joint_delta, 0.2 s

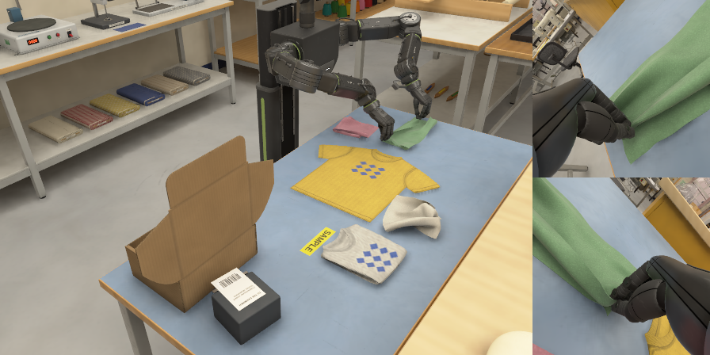R joints 102 38 -120 122 42 -65 99, 501 -104 22, 6 0 -100, 100 4 6, 0, tips 11 37 103, 21 39 105, 3 43 106, -11 38 102, -23 40 92. L joints 99 43 -114 114 49 -60 83, 532 129 23, 1 0 -100, -100 8 -1, 0, tips 13 -32 106, 14 -43 105, 4 -42 106, -11 -38 102, -23 -40 91. Torso joints 613. Base. Camera 1201 -1581 882, -56 63 -55, 76 65 -4

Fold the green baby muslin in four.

R485514491544409471545500t504515493i496492496m501494497r500500500l500501500 L504500495510503492504500t502476490i502512495m499506497r500500500
